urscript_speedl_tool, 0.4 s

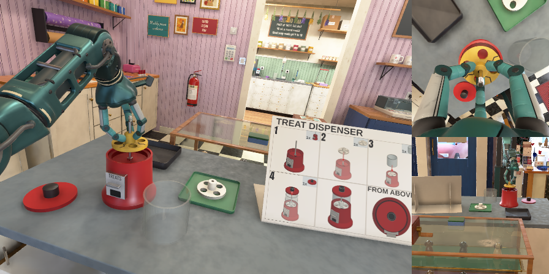R -178 222 554, 21 96 18, 19 14 -97, 22, tips 0 -19 151, 17 10 151, -17 10 151. Base. Camera 410, 4 35 94, 99 -12 0

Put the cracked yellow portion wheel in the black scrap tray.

speedl(in_tool([0.064, -0.027, -0.207, 0.00, 0.00, 0.00]), a=5)
rq_move(244)
set_thumb([0.000, 0.011, -0.006])
set_index([-0.013, -0.006, -0.008])
set_middle([0.013, -0.008, -0.010])
set_base([0.000, 0.000, 0.000])
